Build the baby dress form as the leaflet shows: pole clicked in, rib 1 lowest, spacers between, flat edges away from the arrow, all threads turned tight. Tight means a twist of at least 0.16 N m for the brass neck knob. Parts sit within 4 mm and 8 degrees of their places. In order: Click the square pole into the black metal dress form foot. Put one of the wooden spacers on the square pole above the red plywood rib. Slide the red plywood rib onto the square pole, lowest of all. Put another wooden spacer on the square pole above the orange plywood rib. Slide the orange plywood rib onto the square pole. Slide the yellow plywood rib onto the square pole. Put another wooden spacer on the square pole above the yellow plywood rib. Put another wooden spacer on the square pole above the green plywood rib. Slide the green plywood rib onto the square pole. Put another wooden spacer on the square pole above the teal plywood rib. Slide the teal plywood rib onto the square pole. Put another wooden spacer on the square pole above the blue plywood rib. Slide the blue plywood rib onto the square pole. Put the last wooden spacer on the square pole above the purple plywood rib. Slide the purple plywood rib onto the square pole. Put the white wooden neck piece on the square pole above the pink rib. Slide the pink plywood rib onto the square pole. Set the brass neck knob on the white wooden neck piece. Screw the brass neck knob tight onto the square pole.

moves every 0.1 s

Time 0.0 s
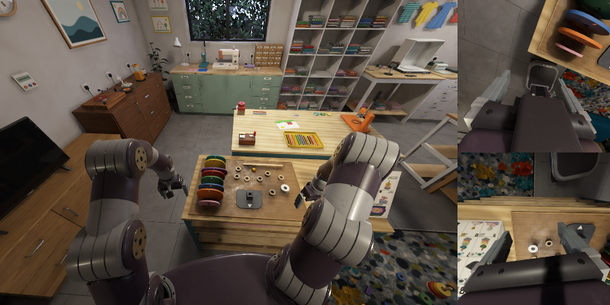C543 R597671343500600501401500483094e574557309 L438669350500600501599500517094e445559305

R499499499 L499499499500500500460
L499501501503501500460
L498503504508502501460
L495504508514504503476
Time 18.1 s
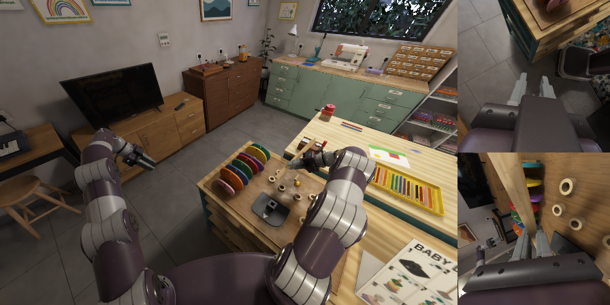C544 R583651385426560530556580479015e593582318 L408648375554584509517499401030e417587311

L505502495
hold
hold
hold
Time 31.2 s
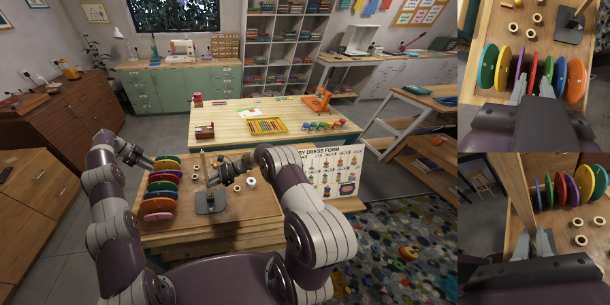C543 R477653356418556486483500599015e537572316 L404649378553584509517500401030e411594315

R501504499
R501504499
R501504499
R500506499
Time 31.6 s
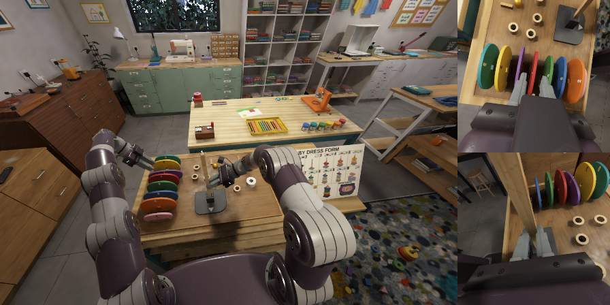C543 R478655356418556487483499599015e536573317 L404649378553584509517500401030e411594315

R500505499
R500505499
R501504499
R501504499
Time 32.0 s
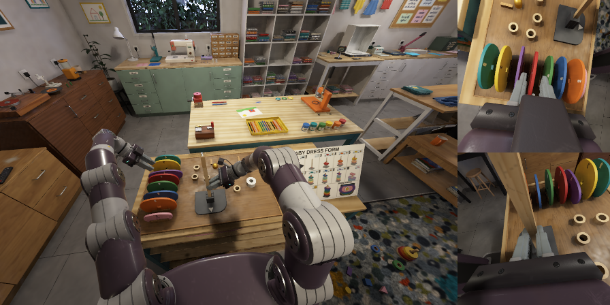C543 R478657356418556487483499599015e536575318 L404648378553584509517500401030e411594315

R500505499
R500505499
R500505499
R501505499
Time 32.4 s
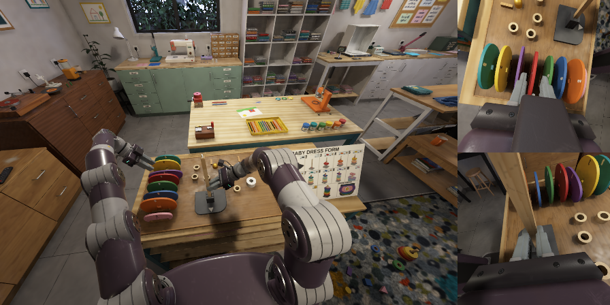C543 R478660356418556487483499599015e536576318 L404648378553584509517500401030e411594315

R501504499
R500504499
R500504499
R500505499
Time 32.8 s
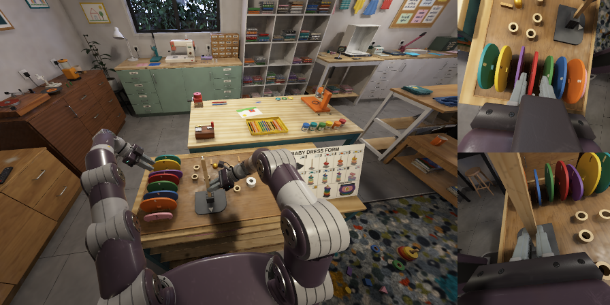C543 R478662356418556487483499599015e536578319 L404648378553584509517500401030e411594315

R500505499
R500505499
R500505499
R500505499
